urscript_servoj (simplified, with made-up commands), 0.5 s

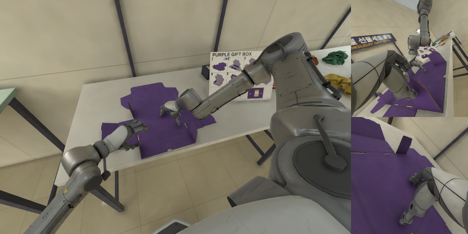R joints 78 69 -117 114 12 -31 96, 612 -253 816, 4 0 -100, 94 34 4, 104, tips 8 -13 132, 25 113 135, 6 112 136, -11 113 132. L joints 22 30 -45 126 44 -35 -3, 503 -67 894, 23 -62 -75, -27 70 -67, 66, tips 12 -9 134, 25 -91 135, 7 -91 135, -11 -92 131. Torso joints 687. Base. Head -27 46. Camera 121 -36 1387, 62 -32 -72, -46 -89 0
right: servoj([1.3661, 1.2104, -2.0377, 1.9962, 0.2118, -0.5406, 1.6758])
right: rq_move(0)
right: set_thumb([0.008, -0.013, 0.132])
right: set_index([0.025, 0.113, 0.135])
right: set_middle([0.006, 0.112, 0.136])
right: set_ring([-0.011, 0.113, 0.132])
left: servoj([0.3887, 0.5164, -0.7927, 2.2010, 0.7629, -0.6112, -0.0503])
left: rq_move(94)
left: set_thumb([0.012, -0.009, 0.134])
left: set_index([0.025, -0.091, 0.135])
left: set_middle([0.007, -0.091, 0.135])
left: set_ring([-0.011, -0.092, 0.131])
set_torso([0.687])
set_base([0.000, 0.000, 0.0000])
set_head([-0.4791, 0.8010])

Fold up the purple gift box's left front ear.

right: servoj([1.3421, 1.1927, -2.0361, 1.9685, 0.2140, -0.5279, 1.6852])
right: rq_move(24)
right: set_thumb([0.010, -0.006, 0.133])
right: set_index([0.025, 0.112, 0.135])
right: set_middle([0.005, 0.114, 0.137])
left: servoj([0.3540, 0.3383, -0.8849, 2.0503, 0.6204, -0.5740, -0.0881])
left: rq_move(100)
left: set_thumb([0.012, -0.011, 0.134])
set_torso([0.685])
set_base([0.000, 0.000, -0.0001])
set_head([-0.4773, 0.8004])
